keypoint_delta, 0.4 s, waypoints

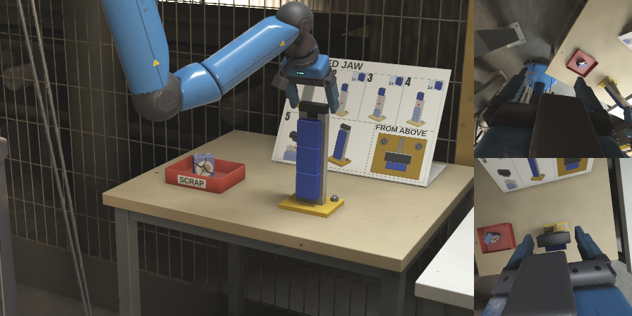R 169 417 1676, 25 87 44, 87 0 -49, 84. L -257 281 1964, 0 100 0, 99 0 -17, 94. Base. Camera 1460, 0 31 95, 100 0 0

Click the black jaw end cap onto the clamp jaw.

R490464483 L500500500 B500500500
